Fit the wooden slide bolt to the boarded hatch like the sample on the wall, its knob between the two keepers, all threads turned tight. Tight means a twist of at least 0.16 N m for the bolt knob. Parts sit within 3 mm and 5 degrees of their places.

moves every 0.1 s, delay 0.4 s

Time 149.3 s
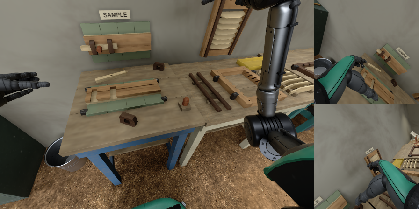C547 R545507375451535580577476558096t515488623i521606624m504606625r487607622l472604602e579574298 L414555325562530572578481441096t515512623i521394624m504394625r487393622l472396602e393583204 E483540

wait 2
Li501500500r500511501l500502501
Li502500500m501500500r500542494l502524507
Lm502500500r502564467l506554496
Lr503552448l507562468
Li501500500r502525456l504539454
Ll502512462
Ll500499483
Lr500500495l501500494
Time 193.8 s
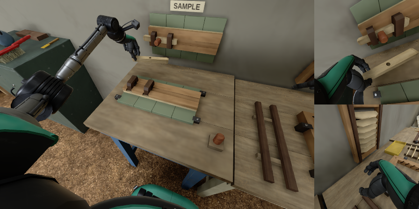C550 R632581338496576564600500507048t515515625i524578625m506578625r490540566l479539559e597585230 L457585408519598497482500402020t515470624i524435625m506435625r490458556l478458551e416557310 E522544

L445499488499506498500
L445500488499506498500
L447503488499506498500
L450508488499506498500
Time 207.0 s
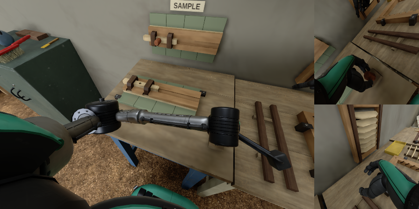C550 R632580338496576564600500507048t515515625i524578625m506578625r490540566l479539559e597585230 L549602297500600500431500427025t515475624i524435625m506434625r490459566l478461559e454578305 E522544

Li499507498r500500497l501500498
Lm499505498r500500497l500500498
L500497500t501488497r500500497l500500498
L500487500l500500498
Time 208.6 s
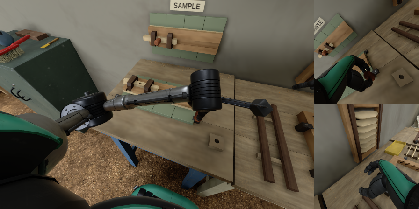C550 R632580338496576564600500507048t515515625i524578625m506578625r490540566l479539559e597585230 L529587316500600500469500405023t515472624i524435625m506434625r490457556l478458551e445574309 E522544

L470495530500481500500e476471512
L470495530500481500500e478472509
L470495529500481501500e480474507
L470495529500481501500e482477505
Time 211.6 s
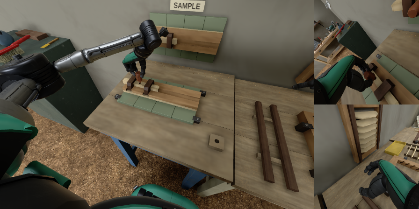C550 R632580338496576564600500507048t515515625i524578625m506578625r490540566l479539559e597585230 L474587370501600500580499440023t515473624i524435625m506434625r490457556l478458551e419546314 E522544

L500504499
L500500500
hold
L500500500
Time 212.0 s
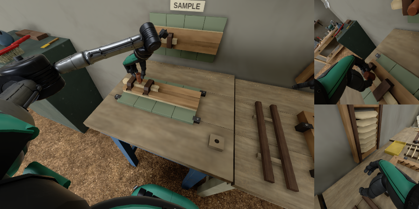C550 R632580338496576564600500506048t515515625i524578625m506578625r490540566l479539559e597585230 L474589371501600500580499440023t515473624i524435625m506434625r490457556l478458551e419547314 E522544

hold
hold
hold
hold
hold
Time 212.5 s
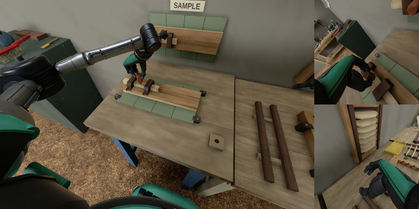C550 R632580338496576564600500507048t515515625i524578625m506578625r490540566l479539559e597585230 L474589371501600500580499440023t515472624i524435625m506434625r490457556l478458551e419547314 E522544

L500500500500503501500
L500500500500520501500
L500501500500539501500
L499501500500549500500
L499501500499551500500
L500501500500551500500
L500501500500551500500e470488477
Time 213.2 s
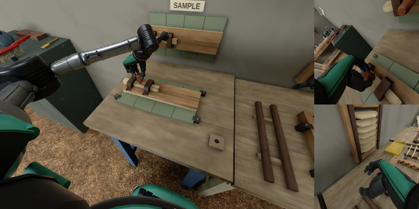C550 R632580338496576564600500507048t515515625i524578625m506578625r490540566l479539559e596585230 L474589371500600500560500420023t515473624i524435625m506435625r490457556l478458551e412546311 E522544

L500502500500551499500
L500502500499551499500
L500502500499549499500
L500502500500547499500
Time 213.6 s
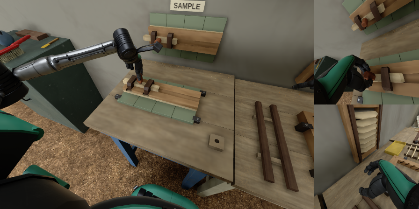C550 R632580338496576564600500507048t515515625i524578625m506578625r490540566l479539559e597585230 L474589370499600500489499401023t516473624i524435625m506435625r490457556l478458551e398542302 E522544

L500502500500547499500t500484495i498510497
L500502500499548499500
L500502500499549500500
L500502500499551500500e529508523
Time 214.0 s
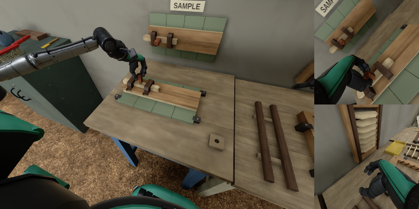C550 R632580338496576564600500507048t515515625i524578625m506578625r490540566l479539559e597585230 L474589370500600500427500432023t516473624i524435625m506435625r490457556l478458551e394540298 E522544

L500502500499551499500
L500502500499551499500
L500501500499552500500
L501501500499551501500t500486496i499509498m501506498
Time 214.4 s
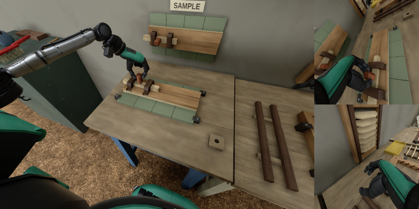C550 R632580338496576564600500506048t515515625i524578625m506578625r490540566l479539559e597585230 L474589371499600501400499496023t515473624i523435625m506435625r490457556l478458551e402543305 E522544

L501501499499536501500t500494499i500504499m500503499e538493516
L502501498t500501500i500499500m499500500
L501501498500487501500m499499500
L500501499500461500500t500501500i500498500m500498500
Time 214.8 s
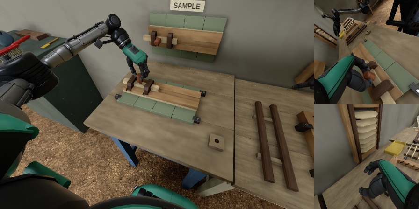C550 R632580338496576564600500506048t515515625i524578625m506578625r490540566l479539559e597585230 L474589371501600501424500565023t515473624i523435625m506435625r490457556l478458551e421545316 E522544

L499500500500447500500t500501500i500497500m500497500
L499499500500443500500t500503500i500496500m500496500e449497471
L500499499500444499500i500496500m500496500
L501499499500445499500r500501501l500501501
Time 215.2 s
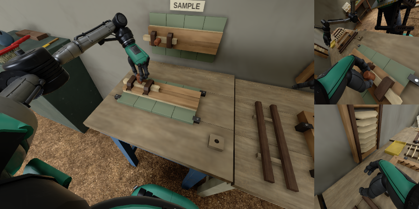C550 R632580338496576564600500507048t515515625i524578625m506578625r490540566l479539559e596585230 L474590370500600501411499546027t515475624i524433625m505433625r490457556l478458551e417544314 E522544

L501499500500447499500i500498500m501498500r501503503
L501499500501451499500t500501500r500502506l500501504
L500499500501454499500
L500499500501454499500m500499500r500500503l501501506
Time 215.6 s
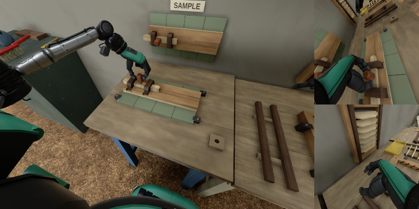C550 R632580338496576564600500507048t515515625i524578625m506578625r490540566l479539559e597585230 L474590370499600500403499477034t515478624i524429625m505429625r490458556l478459551e399542302 E522544

L500499500501452500500r500499504
L501499500500449500500l500500503e512502512
L501499501500446500500r500499503l500500502
L500499501501444500500r500500502
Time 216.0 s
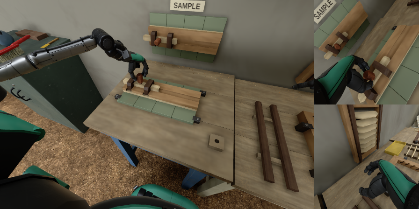C550 R632580338496576564600500507048t515515625i524578625m506578625r490540566l479539559e597585230 L474590370500600500440500420035t515478624i524428625m506428625r490460561l478460555e394540297 E522544

L500499500501443501500t500499500i500501500m500501500r500501502l501501501
L500499500500442501500t500495500i500505500m500506500e545509529
L501499500499443501500m500505500
L501499499499459501500t500496500i500505500m500505500
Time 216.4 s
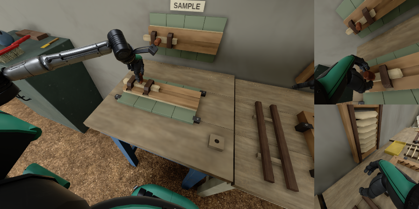C550 R632580338496576564600500506048t515515625i524578625m506578625r490540566l479539559e597585230 L474590370501600500513500401036t515478624i524428625m506427625r490459565l478460559e401543304 E522544

L500500498499482501500t500496500i500505500m500505500
Lt500499500i500501500m500501500
L499500499t501493498i500502499m500503498r500500499l500500499
Lt501486496i499504498m500505497r500500497l500500497
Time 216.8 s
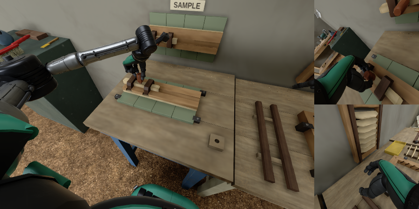C550 R631580337496576564600500506048t515515625i524578625m506578625r490540566l479539559e596585230 L474589370501600500577500436027t515474624i524433625m506432625r490460566l479461559e418546314 E522544

Lt502483495i499507498m500507497l501500497
Lt501485496r500500497
L500499500500510500500i499508498m500508498r500500497l501499497
L500500500500532500500
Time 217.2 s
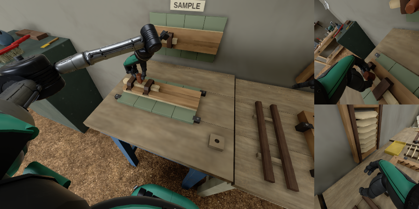C550 R632580338496576564600500507048t515515625i524578625m506578625r490540566l479539559e597585230 L474590370500600500579500439024t515473624i524434625m506433625r490460565l479461558e419547314 E522544

L499500500500549500500r500500497e459489480
L499500499500556500500t501485496i499507498r500500497l500500498
L499501499500557500500
L500501500499557500500
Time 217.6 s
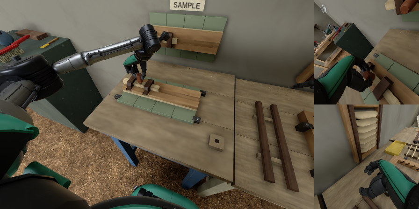C550 R631580337496576564600500507048t515515625i524578625m506578625r490540566l479539559e596585230 L474590370500600500565500424023t515472624i524435625m506434625r490460561l479460555e414546312 E522544

L500501500499556499500t500485496r500499498l500499498
L500501500500552499500
L499501500500549499500
L500501500500547499500
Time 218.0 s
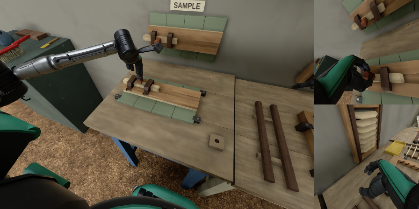C550 R632580338496576564600500507048t515515625i524578625m506578625r490540566l479539559e597585230 L474590370499600499478499402023t516472624i524435625m506434625r490460559l479460553e398541302 E522544

L500501500499546499500r499499499l500499499e506500506
L500501500499548499500
L500501500499551499500
L500501500499554500500r500498499
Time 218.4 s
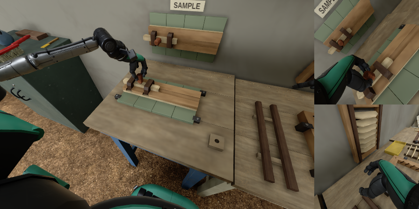C550 R632580338496576564600500507048t515515625i524578625m506578625r490540566l479539559e597585230 L474590370499600500425500434023t516472624i524435625m506434625r490459557l479459551e394540298 E522544

L500501500500556500500
L501501500500557500500
L501501499499557500500e556498529
L501500499499547501500t499491498i499504499m500504499
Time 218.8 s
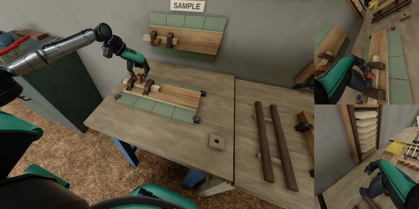C550 R632580338496576564600500506048t515515625i524578625m506578625r490540566l479539559e597585230 L474590370500600500400500501023t516472624i524435625m506434625r490458556l478458551e403543306 E522544

L501500499499524501500t500499500i500501500m500501500
L500500499500496501500t500501500i500499500m500499500
L498501500501468501500t500501500i500498500m500498500
L498501500500451501500t500501500i500497500m500497500
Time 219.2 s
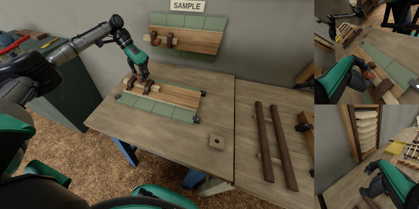C550 R632580338496576564600500506048t515515625i524578625m506578625r490540566l479539559e596585230 L474590370501600500432501574023t516473624i524435625m506434625r490457556l478458550e423543316 E522544

L498500500500444500500t500502500i500497500m500497500e448496473
L499499500501443500500t500503500i500497500m500497500
L500499500501444500500
L501499500501447499500r500500501
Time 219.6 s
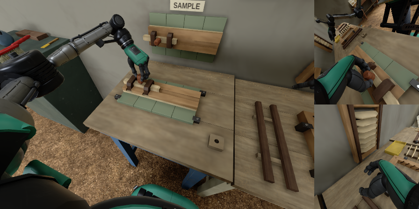C550 R632580338496576564600500507048t515515625i524578625m506578625r490540566l479539559e597585230 L474590370500600500410500543027t516474624i524433625m506432625r490457556l478458550e414545312 E522544

L501499500501450499500t500501500i500499500m500499500r500501502l500500503
L500499500501453499500t500501500i500499500r500502506l500501503
L500499500501454499500i500498500m500499500r500501504l501502506
L500499500501453500500t500501500r500503504l500501503
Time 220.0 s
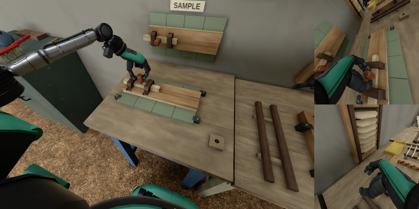C550 R632580338496576564600500507048t515515625i524578625m506578625r490540566l479539559e597585230 L474590370499600500407499464033t516477624i524430625m506429625r490457556l478458550e397541301 E522544

L501499500500451500500r500502504l501502503
L501499501500447500500l501501503e519504518
L501499501501444500500l501501503
L501499500501443501500r500500502
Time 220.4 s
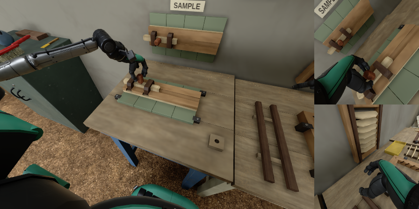C550 R632580338496576564600500507048t515515625i524578625m506578625r490540566l479539559e597585230 L474590370500600500450500413035t515478624i524428625m506428625r490459561l478460556e394540298 E522544

L500500500500443501500t500496500i500504500m500505500r500499502l500500502
L500500500500443501500i500510500e546509526
L500500498499453501500t500496500i500506500m500505500
L501499498499475501500t500501500i500504500m500505500
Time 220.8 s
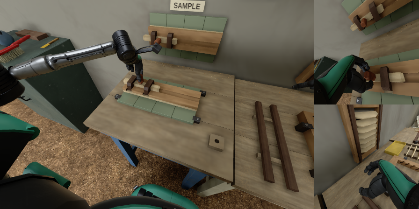C550 R632580338496576564600500506048t515515625i524578625m506578625r490540566l479539559e597585230 L474590370501600500537500407035t515478624i524428625m506428625r490461565l479461559e404543307 E522544

Lt500498500i499500500m500501500
Lt500492498i499503499m500503498r500500498l500499498
Lt501487498i499504499m500504498r500500497l501500497
L500500500500510500500t501489497i499505498l501500497
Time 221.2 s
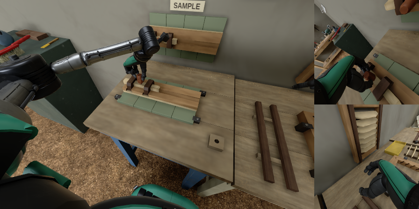C550 R632580338496576564600500506048t515515625i524578625m506578625r490540566l479539559e596585230 L474590370501600500578500438027t515475624i524434625m506433625r490460566l479461560e418546314 E522544

L500500501500532500500t501489497i499507498m500506498r500500497l501500497
L499500500499549500500t500489497m500507498r500500497
L498501499500556500500t500488497i499508498l500500498e455488474
L499501499500557500500t500486497i499508498r500500497l500500498
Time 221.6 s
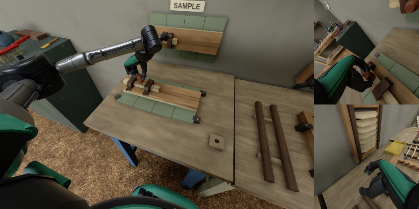C550 R632580338496576564600500507048t515515625i524578625m506578625r490540566l479539559e596585230 L474590370500600500575500434024t515473624i523434625m506434625r490460564l479461557e418546314 E522544

L500501499500557500500t500484496i499508498m499507498l500500498
L500501500499556500500r500499497l500499498
L499501500499552499500l500499498
L499501500500549499500
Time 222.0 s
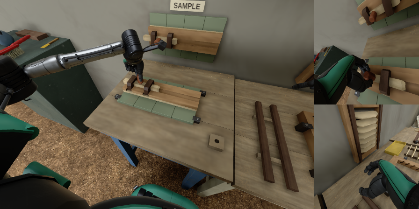C550 R632580338496576564600500507048t515515625i524578625m506578625r490540566l479539559e597585230 L474590370499600500499500400023t516473624i523435625m506435625r490460560l479461554e401542305 E522544

L499501500500547499500i499509498r499499498l500499498
L499501500499546499500
L500501500499547499500
L500501500499551500500r500498499l500499500e523506520
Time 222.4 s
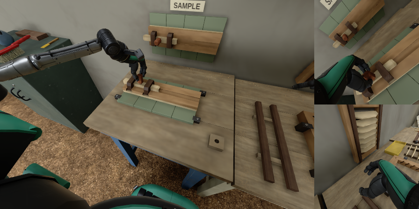C550 R632580338496576564600500507048t515515625i524578625m506578625r490540566l479539559e597585230 L474590370499600500437500422023t516473624i523435625m506435625r490459558l479460552e394540298 E522544

L500501499499554500500
L500501499499556500500
L501501499499557500500
L501501499499558500500
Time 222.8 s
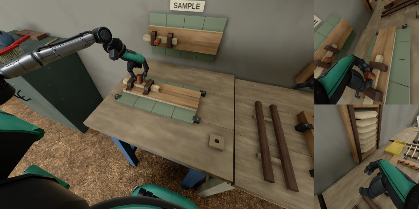C550 R632580338496576564600500506048t515515625i524578625m506578625r490540566l479539559e597585230 L474590371499600501400499491023t516473624i524435625m505436625r490458556l478458551e399542303 E522544

L501501499499547500500t500491498i499505499m500504499e549495522
L501500499499524501500t500499500i500501500m500501500
L499500500500496501500t500501500i500499500m500499500
L499501500500468501500t500501500i500498500m500498500
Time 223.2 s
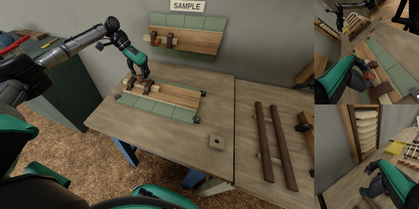C550 R632580338496576564600500506048t515515625i524578625m506578625r490540566l479539559e597585230 L474591370501600500425501566023t515473624i524436625m505436625r490457556l478458551e419544315 E522544

L498501500500450501500t500501500i500498500m500497500
L499500500500444500500t500502500i500497500m500497500e446498470
L500499500501443499500t500504500i500495500m500494500r500501502l500501501
L500499499501444499500t500503500r500502506l501502505
